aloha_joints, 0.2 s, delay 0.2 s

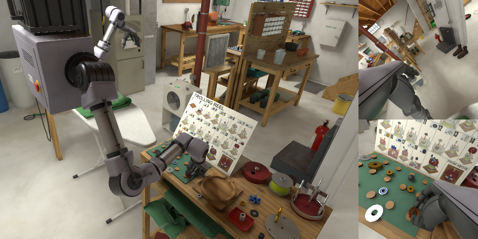R joints -11 37 109 45 -71 15, 381 -379 22, -28 26 -93, 96 3 -28, 20, tips 15 29 124, 22 65 125, 5 65 125, -11 40 66, -27 38 59. L joints 53 27 97 28 -112 3, 592 425 415, 0 0 -100, -100 0 0, 96, tips 15 12 123, 26 -105 124, 5 -106 125, -16 -106 122, -40 -102 103. Torso joints 803. Base. Camera -266 -915 805, 61 60 -51, 73 -68 7
[0.924, 0.474, 1.689, 0.493, -1.953, 0.058, 1.00, 0.015, 0.012, 0.123, 0.026, -0.105, 0.124, 0.005, -0.106, 0.125, -0.016, -0.106, 0.122, -0.040, -0.102, 0.103, -0.200, 0.643, 1.903, 0.789, -1.235, 0.265, 0.21, 0.015, 0.029, 0.124, 0.022, 0.065, 0.125, 0.005, 0.065, 0.125, -0.011, 0.040, 0.066, -0.027, 0.038, 0.059, 0.803, 0.000, 0.000, 0.000]

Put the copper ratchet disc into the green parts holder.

[0.923, 0.474, 1.689, 0.493, -1.953, 0.058, 1.00, 0.015, 0.012, 0.123, 0.026, -0.105, 0.124, 0.005, -0.106, 0.125, -0.016, -0.106, 0.122, -0.040, -0.102, 0.103, -0.200, 0.636, 1.899, 0.783, -1.234, 0.260, 0.16, 0.015, 0.033, 0.124, 0.022, 0.060, 0.125, 0.005, 0.065, 0.125, -0.011, 0.040, 0.066, -0.027, 0.038, 0.059, 0.803, 0.000, 0.000, 0.000]
